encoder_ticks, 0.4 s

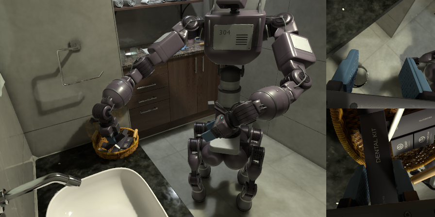R joints 49 43 -37 32 -115 88 79, 631 -513 112, -21 7 -98, -98 -3 21, 37. L joints 57 19 -45 60 -83 66 -67, 664 -47 233, -9 -77 -63, -99 11 1, 63. Torso joints 306. Camera 1478 51 771, -84 -29 -46, -30 95 -6
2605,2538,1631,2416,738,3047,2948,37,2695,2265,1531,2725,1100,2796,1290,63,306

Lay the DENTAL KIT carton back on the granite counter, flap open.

2592,2540,1628,2490,739,3066,3009,31,2695,2265,1531,2726,1099,2795,1291,62,306
